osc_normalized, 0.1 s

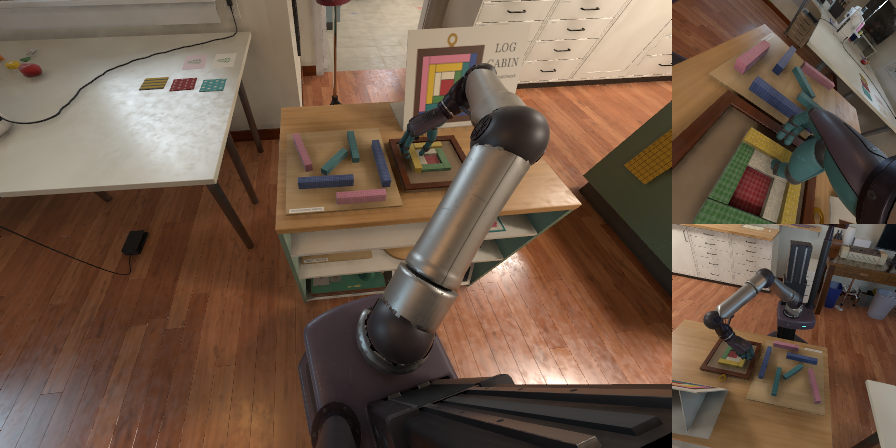R 534 -280 45, 0 0 -100, 20 98 0, 32, tips 15 23 124, 24 70 126, 6 70 125, -10 41 63, -21 39 57. Base. Camera 10 132 560, 53 -15 -83, -28 -96 0

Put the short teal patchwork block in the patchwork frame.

[-0.002, 0.015, 0.077, 0.001, 0.002, -0.014, 0.31, 0.000, 0.000, 0.000, 0.000, 0.000, 0.000, 0.000, 0.000, 0.000, 0.000, -0.001, 0.009, 0.000, 0.000, 0.000, 0.000, 0.000, 0.000]
